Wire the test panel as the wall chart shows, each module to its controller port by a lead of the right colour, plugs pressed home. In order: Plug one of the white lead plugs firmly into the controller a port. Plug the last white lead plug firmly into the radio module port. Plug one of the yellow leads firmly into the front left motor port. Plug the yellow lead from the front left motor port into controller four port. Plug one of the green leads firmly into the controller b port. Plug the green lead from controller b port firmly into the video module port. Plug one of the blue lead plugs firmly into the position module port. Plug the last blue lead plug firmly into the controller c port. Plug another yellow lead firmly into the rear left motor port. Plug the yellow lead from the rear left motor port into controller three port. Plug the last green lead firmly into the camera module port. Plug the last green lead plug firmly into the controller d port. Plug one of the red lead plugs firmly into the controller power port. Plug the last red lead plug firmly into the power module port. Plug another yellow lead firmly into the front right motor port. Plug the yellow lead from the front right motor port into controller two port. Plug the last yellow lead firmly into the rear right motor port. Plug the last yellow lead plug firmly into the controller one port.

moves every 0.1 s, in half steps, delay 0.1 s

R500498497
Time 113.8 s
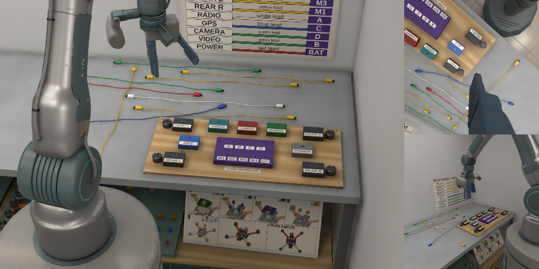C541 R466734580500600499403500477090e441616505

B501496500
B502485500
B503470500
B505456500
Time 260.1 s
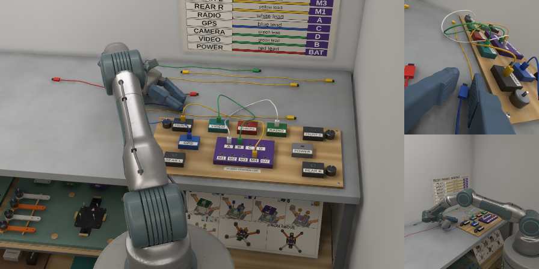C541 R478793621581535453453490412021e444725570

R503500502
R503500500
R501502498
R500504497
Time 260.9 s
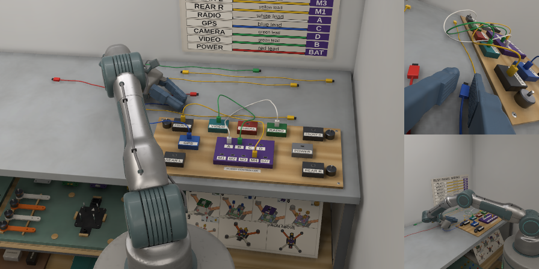C541 R478794622581535453453491412020e444727571

hold
R498506496498500503500
hold
hold
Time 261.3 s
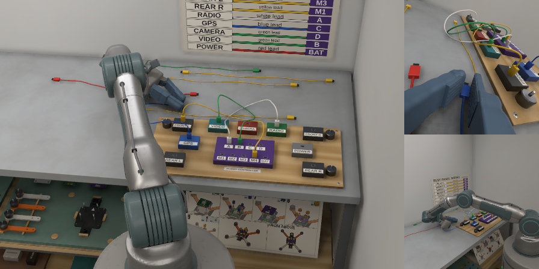C541 R479795622581535453453490412011e445727571

hold
hold
R498502496499500502512
R500498497500500500516
R501490496
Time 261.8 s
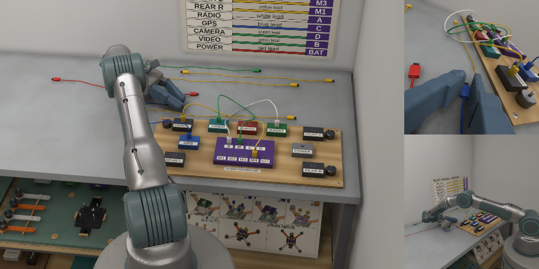C541 R478794622581535453453490412014e445727571

R502484497502500501510
R501480496
R498478493
R498486493
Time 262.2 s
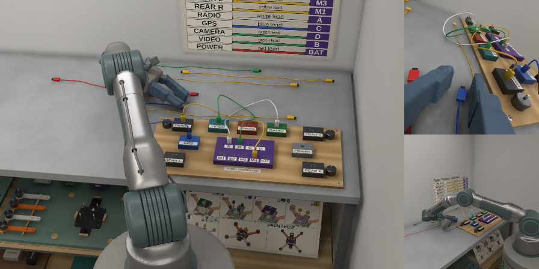C541 R478791622581535453453490412029e445725570

hold
hold
R500502503500494500491
R498508506499490502500
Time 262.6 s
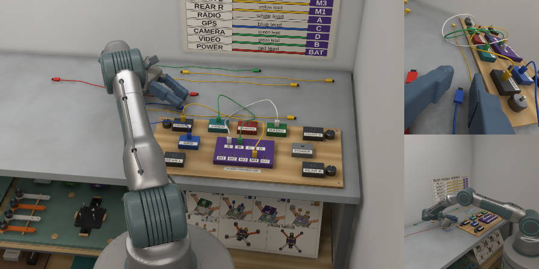C541 R478791622581535453454490412029e445723570

R496512505
R500514500
R503514500
R502510497
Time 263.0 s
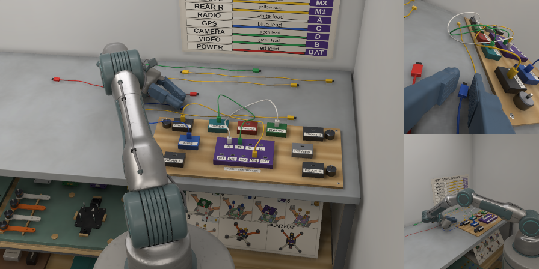C541 R478794623583536456457489410020e444724570

hold
R500504497
hold
R500504497500500500480
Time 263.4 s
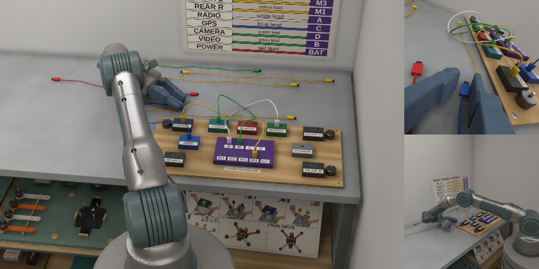C541 R478794623583535457457490410020e444725570

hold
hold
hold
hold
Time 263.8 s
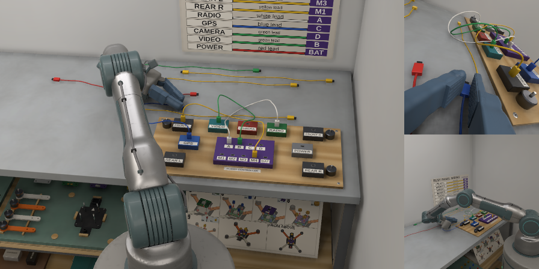C541 R478795623583535457457490410010e443725570

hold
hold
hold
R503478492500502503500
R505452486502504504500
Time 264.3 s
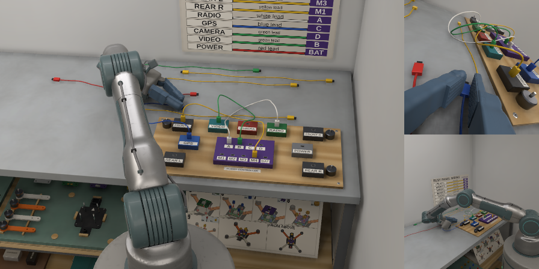C541 R478794623583535457457490410010e443726570

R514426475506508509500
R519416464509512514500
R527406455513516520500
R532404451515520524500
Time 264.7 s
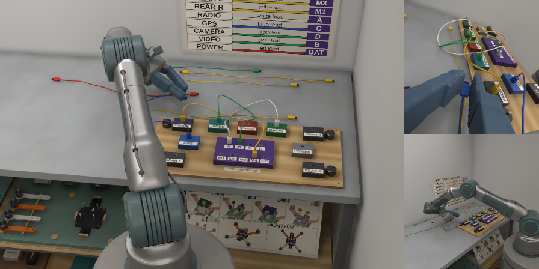C541 R481779617577544453452491413012e447711565

R536406449517524528500
R537412451520526530500
R540420450524526531500
R542428451529528532500
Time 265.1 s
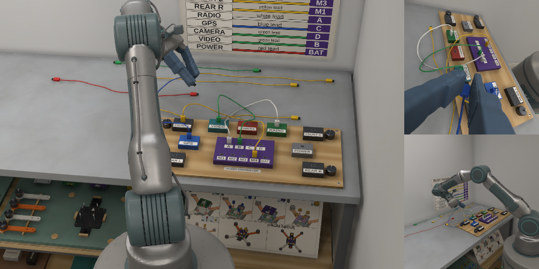C541 R489760607557565449440491421010e458688552

R542436454529530532500
R541444456530530530500
R541454459533530530500
R543462460535530527500
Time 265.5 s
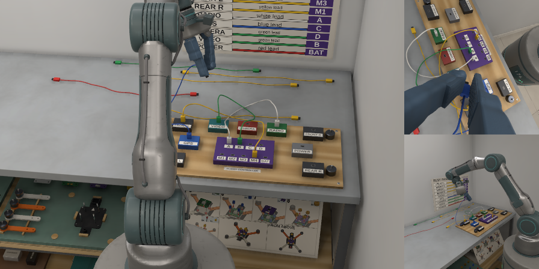C541 R498748597529586457426492434010e470672535

R545470461536532525500
R543478463537532523500
R543486463537532521500
R545496464538532519500
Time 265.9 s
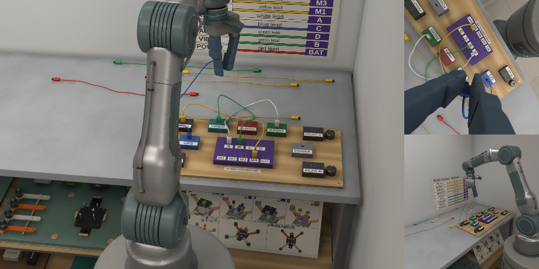C541 R508743589503598479413492451010e478662516

R547508465539532515500
R547520465539534512500
R546540462536534509500
R546560462532534507500
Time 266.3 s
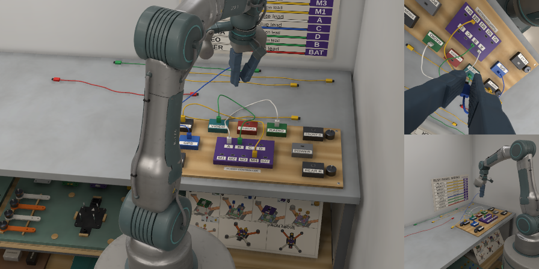C541 R518746582490599508404493472010e479657499

R542582461520532503500
R532598461508530499500
R519604469501524498500
R509600474501516498500
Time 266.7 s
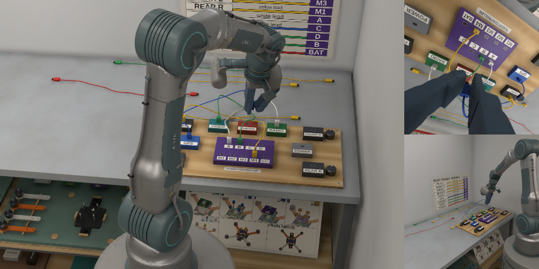C541 R526765574491597523400493494010e481656494

R502588481501510498500
R497574488500506500500
R492556494498502499500
R491540498
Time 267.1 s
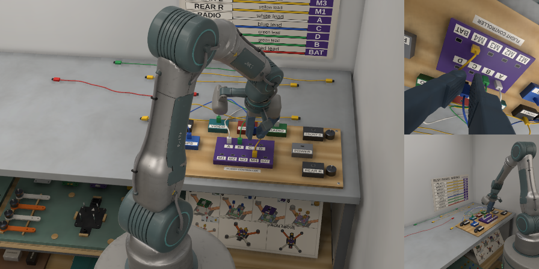C541 R527784571493597523400493501010e486658500

R492518497
hold
hold
hold
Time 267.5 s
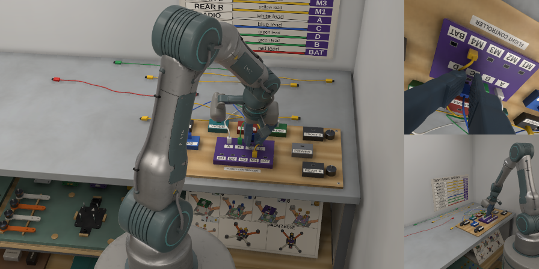C541 R526788571494597523400493501010e488659502

hold
R496504499502500501500
R493510500
R493510500502502501500
R494508498
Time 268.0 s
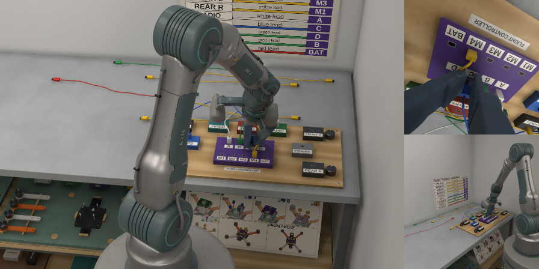C541 R525789571493597524400493501010e488659503

R497506498499500502500
R498504499
R497504498
hold
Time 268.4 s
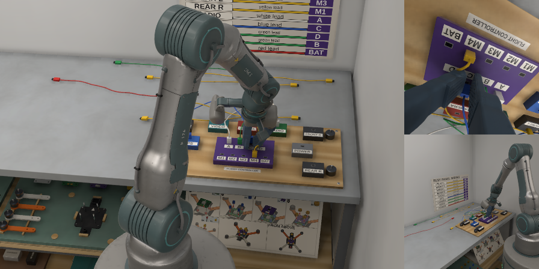C541 R525791572492597523400492501010e489660504

hold
hold
R498504499497500500500
R498504499494500501500
hold
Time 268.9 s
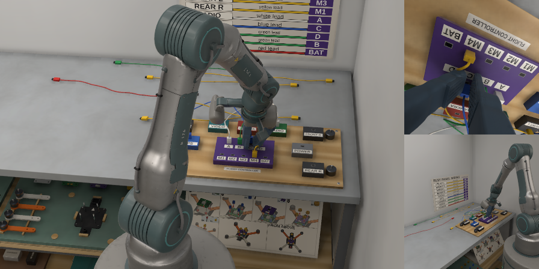C541 R525791572493597522400492501010e489660504

hold
R498506499499494502500
R498506499499492502500
R498506499500504500500
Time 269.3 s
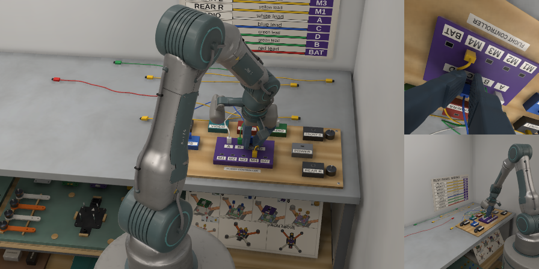C541 R525791571492597521400492499010e490660505

R497508500500516500500
R497508500500508500500
R498506499499496502500
R498502499499494502500
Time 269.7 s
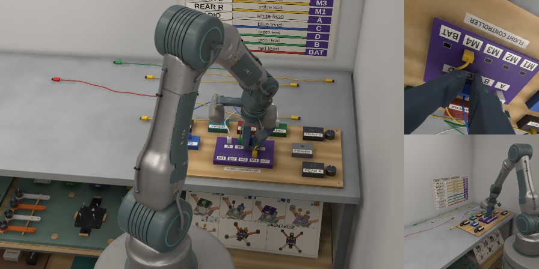C541 R524791572493597522400492504010e489660505

R498498499500496500511
hold
hold
hold
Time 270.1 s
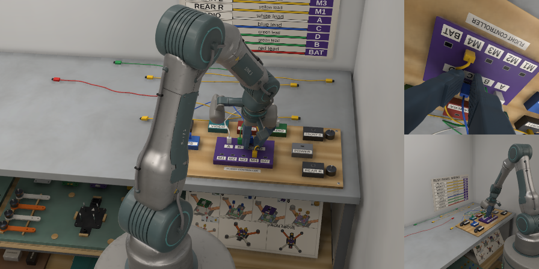C541 R524791572492597522400492501021e489660505

hold
R497496498
R496496499498502499500
R496494499487504500500
R496494499474504501500
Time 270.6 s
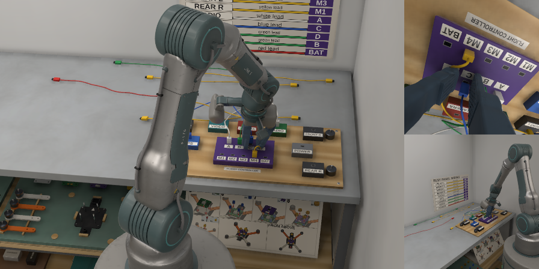C541 R524791572492597521400492502021e489660505

R498494499467506500500
R498494499466506499500
R498494499467506500500
R500494500470506500500
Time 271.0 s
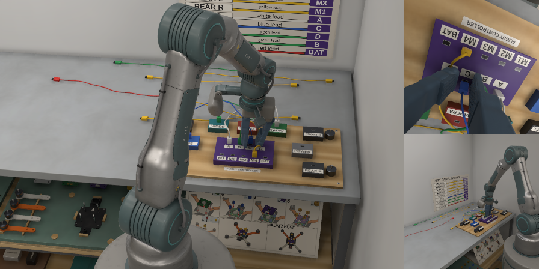C541 R524790572493600500401493508021e490662512

R501496498480504500500
R503498500
hold
hold
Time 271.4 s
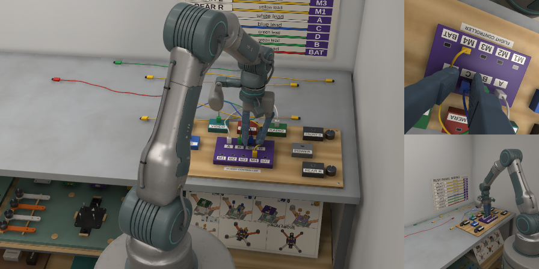C541 R524789572493599485401494512021e492666518

hold
R498496499501500498479
hold
hold
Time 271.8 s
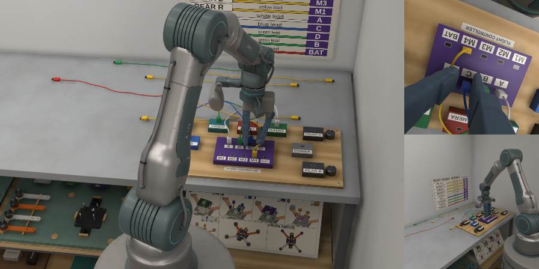C541 R524789572493599485401495512021e492666518

R500498497
hold
hold
hold
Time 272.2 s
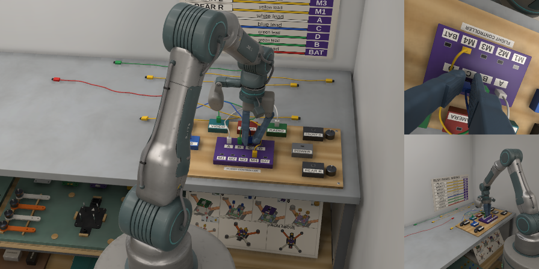C541 R524789572493599485401495512011e492666518

hold
R500500497513500500500
R498502496524500501500
R499502494528500499500
R499504494522500497500
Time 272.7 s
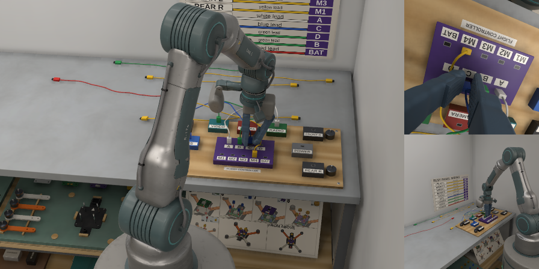C541 R524789572493600497401493511011e491664514

R499504494
R499508494497500500500
R496516495493500502500
R496526492493500502500
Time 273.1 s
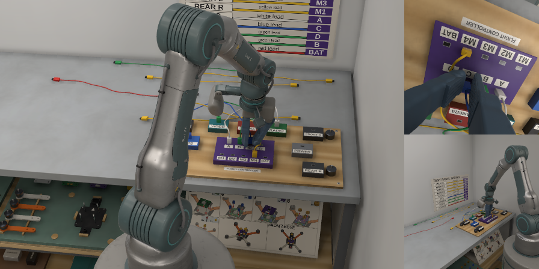C541 R524790572494600504401493510011e490662510

R494532491
R494536491495500504500
R493534492
hold
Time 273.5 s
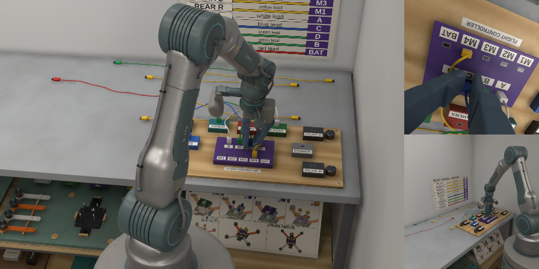C541 R524791572494600503401494510011e491662512

hold
R496516495498500503500
R498502499500500500510
R498498499500500500508
hold
